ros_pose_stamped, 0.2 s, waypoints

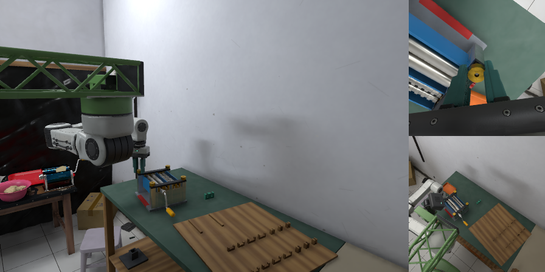R 631 323 134, 0 0 -100, -57 82 0, 25. Base. Camera -2 -701 569, 72 67 -21, 69 -73 4
pose: {position: {x: 0.6308, y: 0.3234, z: 0.1339}, orientation: {x: -0.300, y: 0.954, z: 0.001, w: 0.001}}
gripper: {position: 0.0246}
base: {forward: 0.0000, left: 0.0000, turn_left: 0.000}

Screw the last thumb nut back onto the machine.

pose: {position: {x: 0.6307, y: 0.3236, z: 0.1337}, orientation: {x: -0.065, y: 0.998, z: 0.000, w: 0.001}}
gripper: {position: 0.0002}
